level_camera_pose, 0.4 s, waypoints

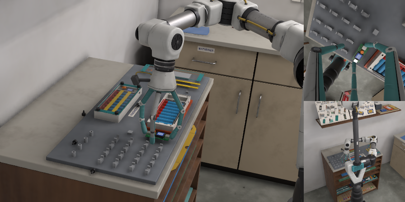R 62 717 1264, -3 99 -14, 27 14 95, 78, tips 0 -44 199, 41 22 199, -41 22 199. Base. Camera 757, 3 43 90, 100 -7 0
R516679566497599486527514595078t500500500i500500500m500500500 B500500500

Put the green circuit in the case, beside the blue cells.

R518671576494598481527520594077t500499500i497502500m503502500
